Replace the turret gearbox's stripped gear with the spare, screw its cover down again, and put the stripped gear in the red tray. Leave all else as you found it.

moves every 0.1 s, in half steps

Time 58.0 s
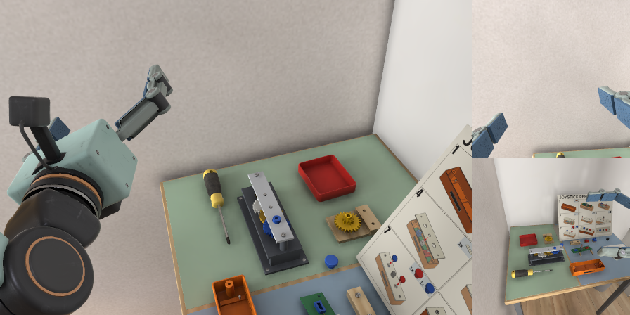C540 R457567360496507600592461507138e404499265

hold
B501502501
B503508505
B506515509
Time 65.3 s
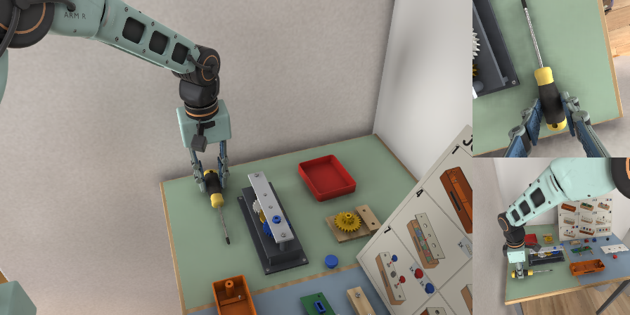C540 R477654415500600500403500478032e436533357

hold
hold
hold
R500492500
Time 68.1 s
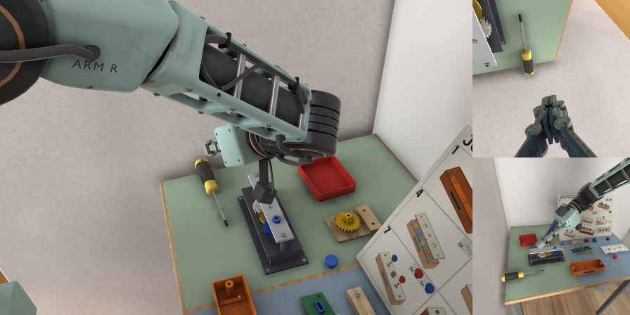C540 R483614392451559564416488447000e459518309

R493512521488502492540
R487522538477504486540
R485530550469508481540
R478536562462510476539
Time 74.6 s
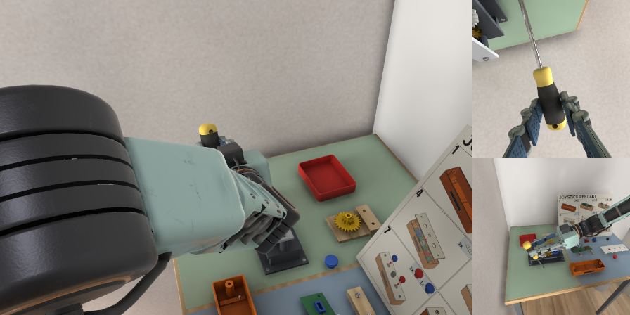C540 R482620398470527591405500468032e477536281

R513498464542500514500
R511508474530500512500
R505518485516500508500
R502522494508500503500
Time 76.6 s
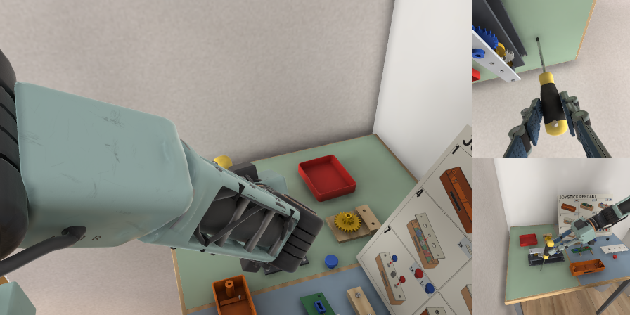C540 R488622380473552581405500468031e465523282

R500514506448500484500
R500516506448500484500
R497514508451500483500
R495514507451502483500
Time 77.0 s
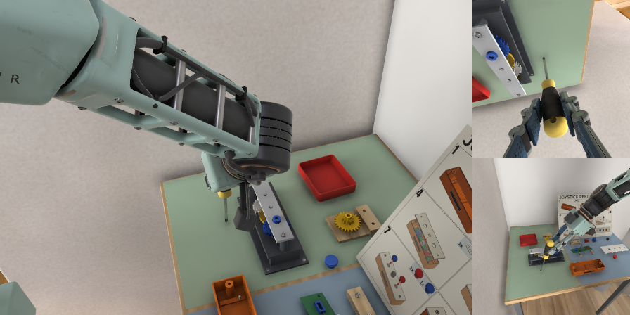C540 R488622381480579558405500468031e451511297

R495514509451500483500
R495516509451500483500
R497516508453500484500
R497518508458500486500
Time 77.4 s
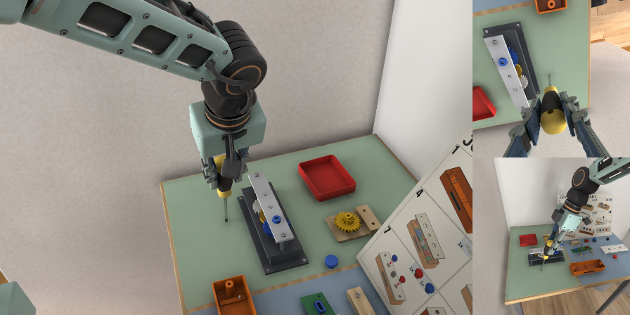C540 R488621382490595530405500468031e441508309

R495518507468500489500
R495512502481500493500
R497502501
R497482501
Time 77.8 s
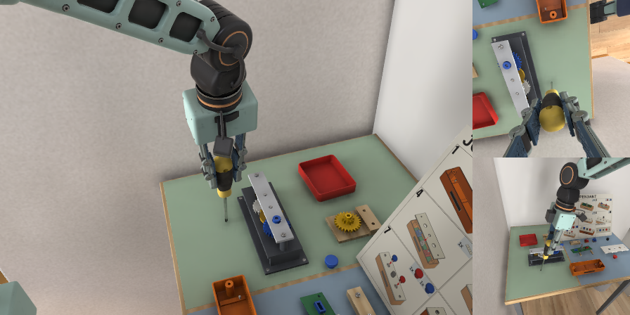C540 R487621383494598519405500468031e439508314

R497458501
R500438500500502500500
R502434501500506500500
R503440503497518503500
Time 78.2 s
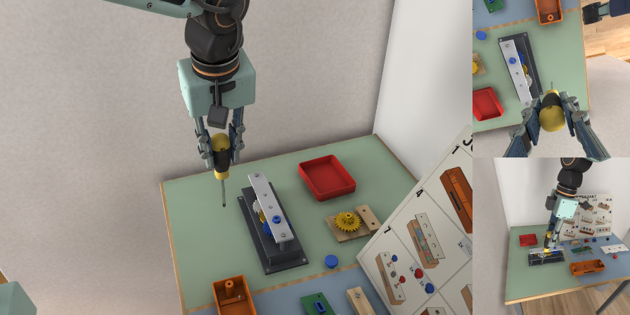C540 R487608383494598519404500472031e435506312

R506452508495534507500
R511466512494556511500
R512478515492576512500
R512486519492588512500
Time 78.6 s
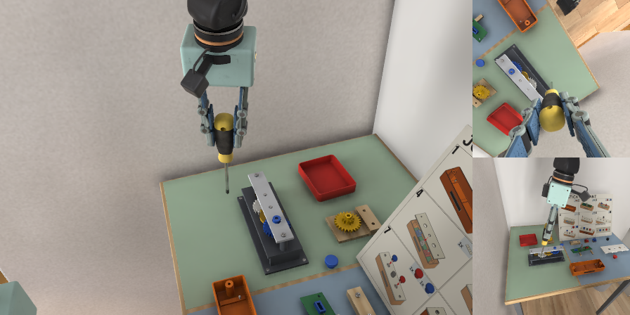C540 R490601386495599516402492519031e434506314

R514490520491596514500
R516492520491600514500
R516492520492600512500
R516492520490600509500
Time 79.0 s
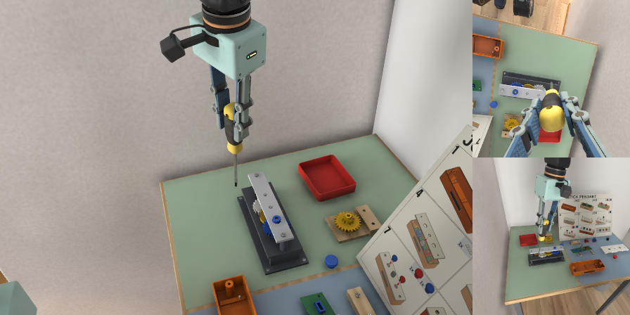C540 R493599390496599513435488575031e435508320

R517492519492600510500
R517492519492600510500
R516490520493602508500
R514492520494600506500
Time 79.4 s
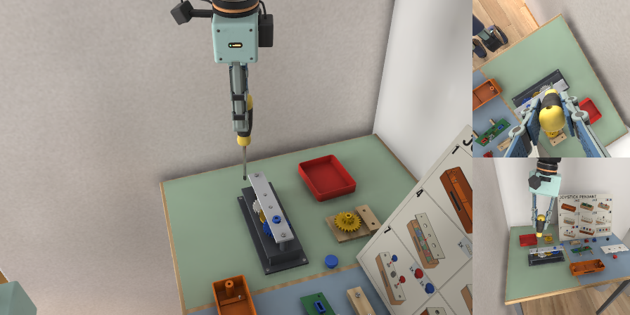C540 R497597394498600508516492598031e436511327

R516492520492602506500e497518539
R517492519492602506500e498522542
R516492520494602504500e501522540
R516490520495602502500e502522537
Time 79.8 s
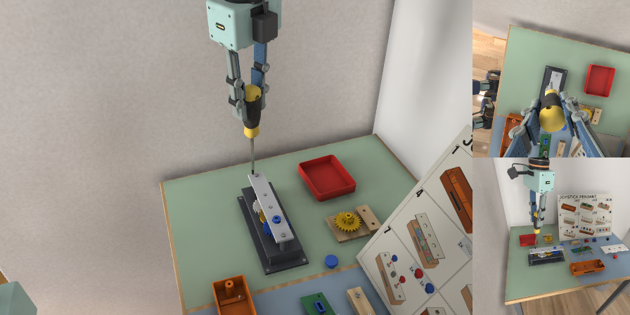C540 R500595399499600504580499560031e436516335

R514490520495598502500e505522535
R513494517494590500500
R512494515496576501500
R509494510498554499500
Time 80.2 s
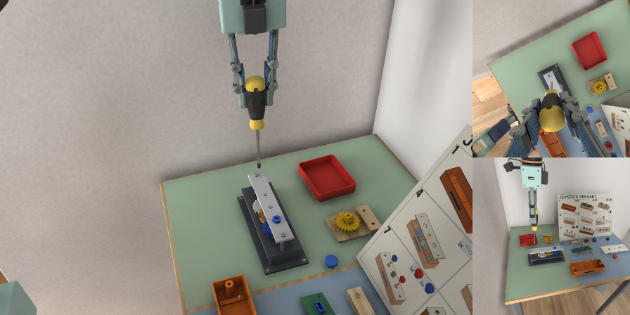C540 R503593402500600501600500501031e437521343

R506498506498534499500
R503498503500518500500
R500500500500506500500
hold
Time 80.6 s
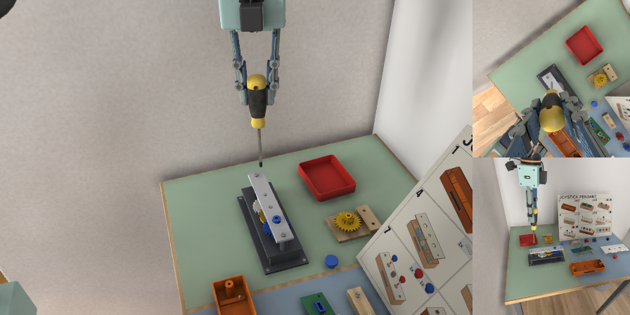C540 R504593403500600500599500490031e438522344

R500500500
R499502502
R496508505
R492516510
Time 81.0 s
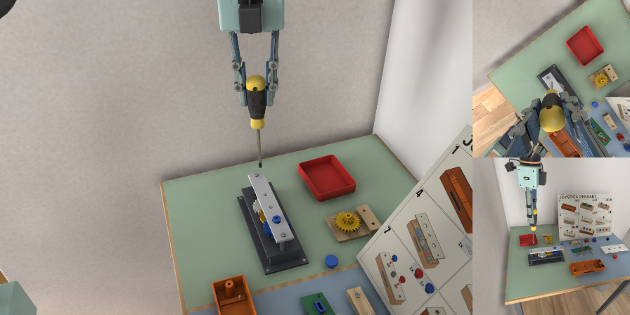C540 R503594403500600500599500490031e438522344

R491524514
R489530513
R491524507
R495518502
